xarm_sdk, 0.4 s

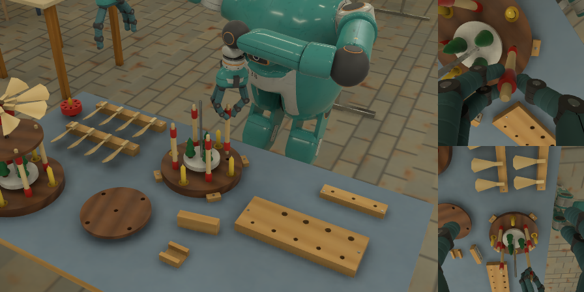R 470 -311 1141, -1 4 -100, -100 -5 0, 115, tips 0 -67 146, 12 65 146, -12 65 147. L 395 16 954, 4 -5 -100, -74 67 -6, 8, tips 0 13 145, 12 -15 146, -12 -10 146. Base. Camera 1420 624 1709, -68 -43 -59, -53 85 0
right.set_servo_cartesian([470.4, -310.6, 1140.5, 179.8, 2.2, -87.4])
right.set_gripper_position(773)
right.move_thumb(0.0, -66.7, 145.8)
right.move_index(11.5, 65.1, 146.4)
right.move_middle(-11.5, 64.9, 146.6)
left.set_servo_cartesian([395.0, 15.6, 953.9, -176.5, -0.4, -132.2])
left.set_gripper_position(53)
left.move_thumb(0.0, 12.6, 144.7)
left.move_index(11.5, -14.6, 145.9)
left.move_middle(-11.5, -10.1, 145.7)
base.move(0.0, 0.0, 0.0)

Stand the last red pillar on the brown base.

right.set_servo_cartesian([470.6, -310.6, 1140.5, 179.7, 2.2, -87.4])
right.set_gripper_position(779)
right.move_thumb(0.0, -67.6, 146.1)
right.move_index(11.5, 65.5, 146.3)
right.move_middle(-11.5, 65.0, 146.2)
left.set_servo_cartesian([396.0, 17.5, 937.6, -177.0, -0.2, -132.2])
left.set_gripper_position(0)
left.move_thumb(0.0, 3.5, 141.1)
left.move_index(11.5, -5.1, 142.8)
left.move_middle(-11.5, -5.0, 143.7)
base.move(0.2, 0.0, 0.0)
